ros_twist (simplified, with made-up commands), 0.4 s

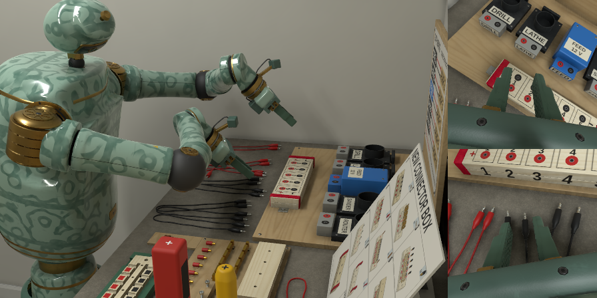R 501 134 43, 70 17 -69, 23 -97 1, 28. L 614 196 172, 70 15 -70, 22 -98 0, 28. Base. Camera 609 -1269 625, -11 93 -34, 99 11 -3

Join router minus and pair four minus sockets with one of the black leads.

right_twist: {linear: {x: 0.013, y: 0.004, z: -0.041}, angular: {x: 0.00, y: 0.00, z: -0.31}}
right_gripper: {position: 0.020}
left_twist: {linear: {x: 0.000, y: 0.000, z: 0.000}, angular: {x: 0.00, y: 0.00, z: 0.00}}
left_gripper: {position: 0.028}
cmd_vel: {linear: {x: 0.000, y: 0.000}, angular: {z: 0.000}}
